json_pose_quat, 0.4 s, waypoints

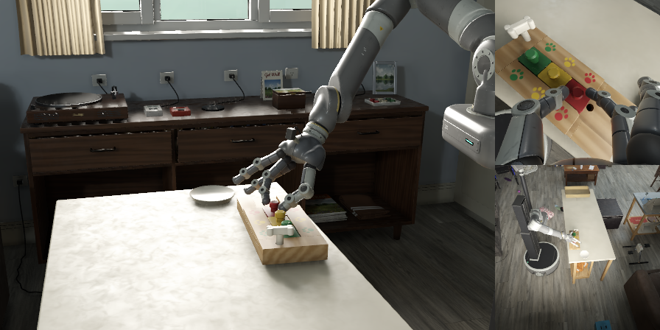R 543 -71 66, 53 42 -74, 69 -72 9, 30, tips 0 -28 176, 30 110 168, 0 25 179, -30 111 168. Base. Camera 676 1216 563, -5 -95 -30, -100 5 0
{"arm": {"position": [0.543, -0.071, 0.066], "rotation": [0.095, -0.859, -0.365, -0.346], "gripper": 0.030, "thumb": [0.000, -0.028, 0.176], "index": [0.030, 0.110, 0.168], "middle": [0.000, 0.025, 0.179], "ring": [-0.030, 0.111, 0.168]}, "base": [0.000, 0.000, 0.000]}

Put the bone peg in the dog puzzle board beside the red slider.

{"arm": {"position": [0.544, -0.070, 0.078], "gripper": 0.034, "thumb": [0.000, -0.029, 0.176], "index": [0.030, 0.124, 0.158], "middle": [0.000, 0.027, 0.178], "ring": [-0.030, 0.124, 0.158]}}
